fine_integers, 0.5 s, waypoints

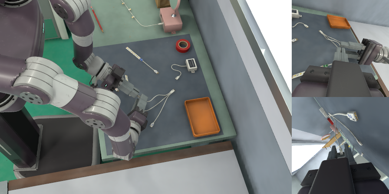R 464 -73 56, 30 93 -22, -52 -3 -86, 27. L 441 -50 75, 79 -40 -46, -33 -92 22, 3. Base. Camera 440 -646 1086, 4 49 -87, 100 -5 1
46419,-7335,5632,-16429,7105,1379,2668,44061,-4974,7549,23995,-2524,13694,306,0,0,0

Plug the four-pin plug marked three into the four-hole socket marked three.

45888,-9030,6031,-16433,7107,1379,2953,44027,-4951,7569,23986,-2523,13699,0,-13,0,1
